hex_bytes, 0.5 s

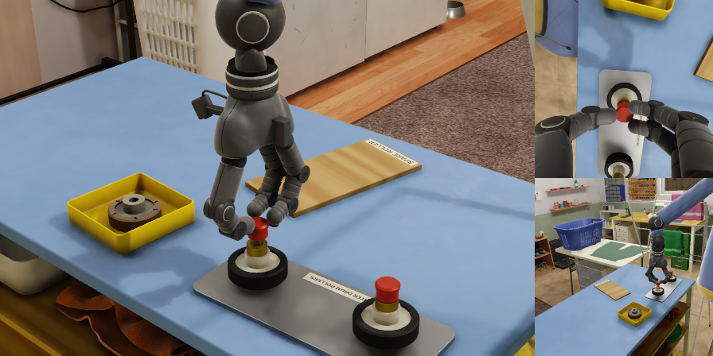R -24 562 943, 0 100 0, 62 0 79, 15, tips 0 -21 159, 15 16 160, -15 17 160. Base. Camera 654, -1 47 88, 100 2 0

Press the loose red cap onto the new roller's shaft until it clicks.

808802847800800800FF6800800800800800800800800800800800800
